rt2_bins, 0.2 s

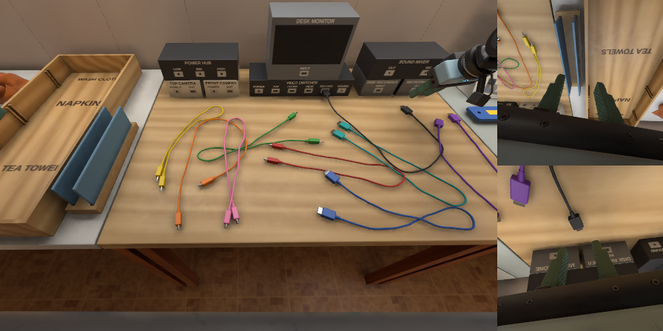R 740 -489 73, 49 9 -87, -19 98 0, 37. L 460 391 234, 25 -7 -97, 26 97 0, 45. Base. Head 0 53. Camera 211 0 428, 60 0 -80, 0 -100 0

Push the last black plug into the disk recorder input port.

0 127 127 113 128 128 142 170 128 128 128 128 128 128 150 128 128 128 128 128
